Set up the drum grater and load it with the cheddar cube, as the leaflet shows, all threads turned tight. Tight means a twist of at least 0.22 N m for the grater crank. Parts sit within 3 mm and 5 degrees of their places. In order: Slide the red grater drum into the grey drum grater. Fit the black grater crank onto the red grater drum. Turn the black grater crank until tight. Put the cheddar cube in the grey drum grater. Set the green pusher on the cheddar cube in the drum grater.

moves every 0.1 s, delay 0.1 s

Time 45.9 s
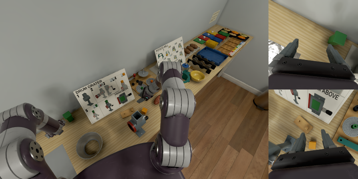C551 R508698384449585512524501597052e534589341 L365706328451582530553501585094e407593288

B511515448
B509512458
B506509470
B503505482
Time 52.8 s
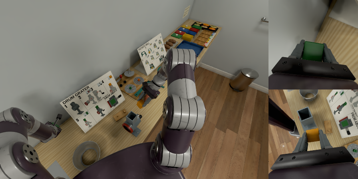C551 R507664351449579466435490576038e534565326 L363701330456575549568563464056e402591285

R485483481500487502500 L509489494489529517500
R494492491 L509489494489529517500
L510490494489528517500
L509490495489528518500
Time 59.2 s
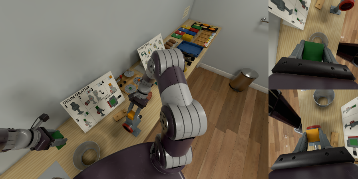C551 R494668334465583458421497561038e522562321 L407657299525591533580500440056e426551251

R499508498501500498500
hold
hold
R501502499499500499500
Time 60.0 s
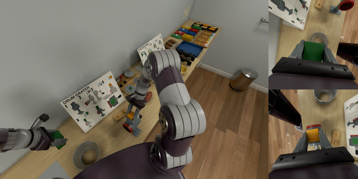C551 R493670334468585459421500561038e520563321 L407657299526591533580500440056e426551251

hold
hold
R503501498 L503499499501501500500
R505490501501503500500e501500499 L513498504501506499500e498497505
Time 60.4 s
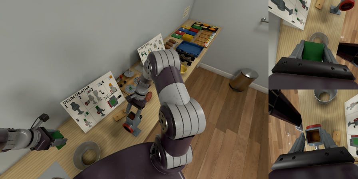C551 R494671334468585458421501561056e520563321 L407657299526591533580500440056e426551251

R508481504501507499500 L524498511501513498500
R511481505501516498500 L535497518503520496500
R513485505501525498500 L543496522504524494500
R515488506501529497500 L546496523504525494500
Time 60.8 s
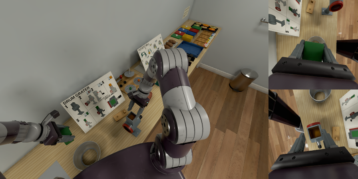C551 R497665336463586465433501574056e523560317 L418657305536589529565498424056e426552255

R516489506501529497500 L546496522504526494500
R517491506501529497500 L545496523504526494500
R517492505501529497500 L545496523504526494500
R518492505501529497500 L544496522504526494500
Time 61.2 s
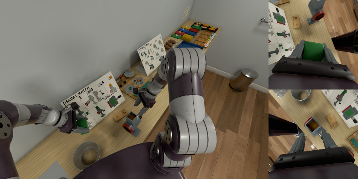C551 R504661339455588485471502596056e529554309 L438656315551585515531498405056e428554264

R518492505501528497500 L544496522503526494500
R516494504501524497500 L544496522503525494500
R513496503501518497500 L544496523504525494500
R507497502500510498500 L543496523504526494500
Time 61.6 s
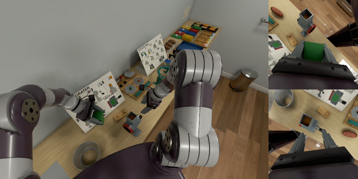C551 R511658341457590504509501600056e532550300 L457655325560580497493501400056e432559277

L543496522504526494500
R500500499 L542497522503525493500
L541497522503525494500
L535497519503521495500
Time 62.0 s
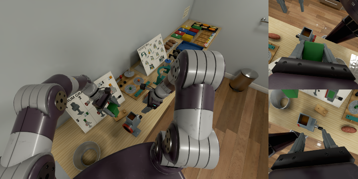C551 R512658341458591506515501599056e532549298 L475654334561576476456507410056e440567291

L527498514503516496500
L515498506502509497500
L505498501
hold
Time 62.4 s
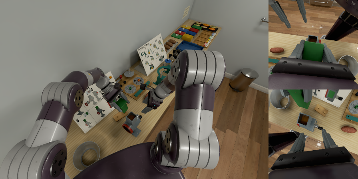C551 R512658341458591506515501599056e532549298 L485653339558574466439512421056e446575299

hold
hold
hold
R522499509e510500512 L512502491500500500490e500501500
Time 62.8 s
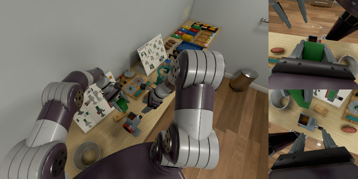C551 R512658341458591506515501599056e532549298 L485653339559574466440512421056e446575300

R540499516e519502519 L524505482
R532499511 L531506479
R512500503 L529505481
R501499499501500500500 L516506487
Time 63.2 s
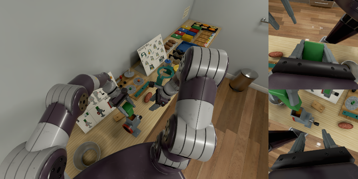C551 R524659346458590505515501599056e537550303 L495657333558574466439512421056e450575296

L503508494
L498507498
L498505500
L496503499
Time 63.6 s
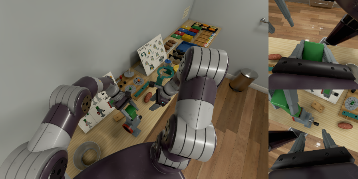C551 R524659346458590506515500599056e538550303 L498660331559574466440512421056e453576296

L495503498501500501500
L497504498500500504500
L501505498499500508500
L505507499499500511500
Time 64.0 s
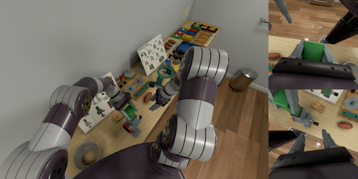C551 R524659346458590506515500599056e538550303 L497662331556576466439510421056e453576296

L506510499499500512500
L504512499499500508500
L501512499
L499508499
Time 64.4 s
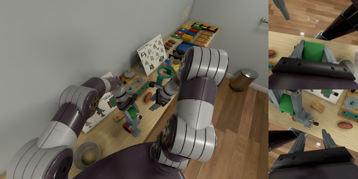C551 R524659346458590506515500599056e537550303 L499667331545582465438499421056e457578298

hold
hold
hold
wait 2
L499499498
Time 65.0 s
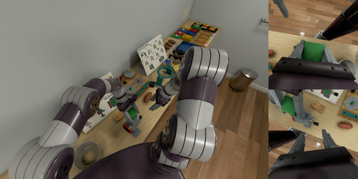C551 R524659346457590506515500599056e537550303 L499668331545582465438500421056e458579298

R498499499
hold
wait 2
L499500498500500500524
hold
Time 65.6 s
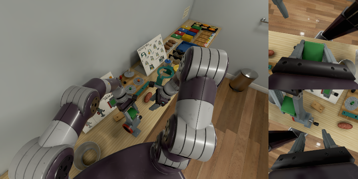C551 R523659346458590506515500599056e537550303 L499668331545582465438500421056e458579298

hold
hold
hold
hold
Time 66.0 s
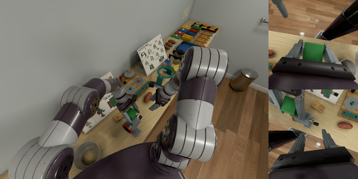C551 R523659346458590506515500599056e537550303 L498668331545582465438500421079e458579298

hold
L500499499
L499494500
L497487501
L492478502
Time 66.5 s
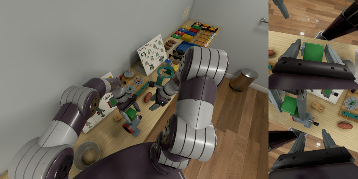C551 R523659346458590506515500599056e537550303 L498667331545582465438500421080e458579298

L486469504
L478463507
R499499498 L469462507
L466465507
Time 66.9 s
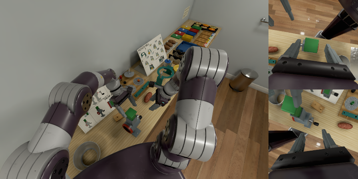C551 R523659346457590506515500599056e537550303 L491653334545582465439500421080e454573296

L470471505
L480481503
L491491501
hold
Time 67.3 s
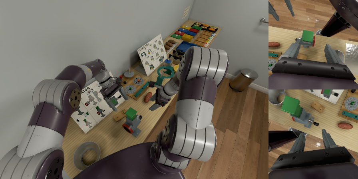C551 R524659346458590506515500599056e538550303 L481643337545582465439500421080e448568295

hold
hold
hold
hold
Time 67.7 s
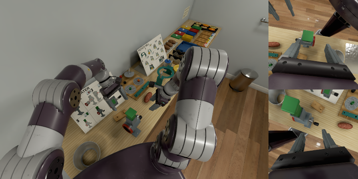C551 R523659346457590506515500599056e537550303 L481643337545582465438500421080e448568295

hold
hold
hold
hold
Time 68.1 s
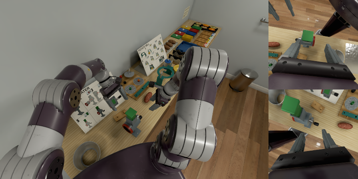C551 R524659346458590506515500599056e537550303 L481643337545582465438500421080e448568295

hold
hold
hold
hold
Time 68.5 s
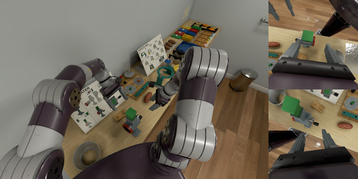C551 R524659346458590506515500599056e537550303 L481643337545582465438500421080e448568295

done
